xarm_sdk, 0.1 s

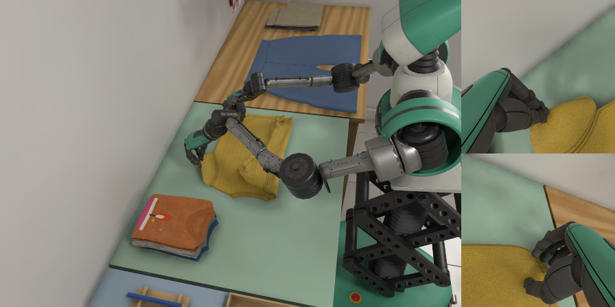R 620 -241 16, 0 -1 -100, 82 -57 1, 32, tips 15 23 124, 21 70 125, 4 71 125, -13 71 122, -28 73 109. L 678 56 64, 0 0 -100, -100 0 0, 0, tips 13 -43 125, 21 -49 125, 3 -51 127, -13 -47 122, -28 -49 109. Base. Camera 267 1043 1067, 21 -70 -68, -97 -24 -6
right.set_servo_cartesian([619.7, -241.2, 16.0, 179.6, 0.2, 55.3])
right.set_gripper_position(287)
right.move_thumb(15.1, 23.3, 124.0)
right.move_index(21.0, 70.4, 125.4)
right.move_middle(4.1, 71.0, 124.8)
right.move_ring(-12.7, 71.2, 121.7)
right.move_little(-27.7, 73.3, 109.4)
left.set_servo_cartesian([677.8, 56.4, 64.3, 179.8, 0.0, -90.2])
left.set_gripper_position(0)
left.move_thumb(13.4, -42.8, 125.5)
left.move_index(21.1, -48.6, 125.0)
left.move_middle(2.9, -51.0, 126.6)
left.move_ring(-12.6, -46.9, 121.8)
left.move_little(-27.9, -49.2, 109.0)
base.move(0.0, 0.0, 0.0)

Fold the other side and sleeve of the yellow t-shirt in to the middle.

right.set_servo_cartesian([619.9, -241.1, 12.6, 179.7, 0.2, 55.3])
right.set_gripper_position(297)
right.move_thumb(15.0, 22.1, 125.0)
right.move_index(21.0, 70.2, 125.7)
right.move_middle(4.1, 71.0, 125.3)
right.move_ring(-12.7, 70.9, 121.8)
right.move_little(-27.6, 73.7, 109.7)
left.set_servo_cartesian([678.0, 56.3, 64.0, 179.8, 0.0, -90.2])
left.move_thumb(16.6, -63.8, 117.9)
left.move_index(19.7, -41.7, 122.0)
left.move_middle(4.1, -44.1, 123.3)
left.move_ring(-12.6, -47.2, 121.7)
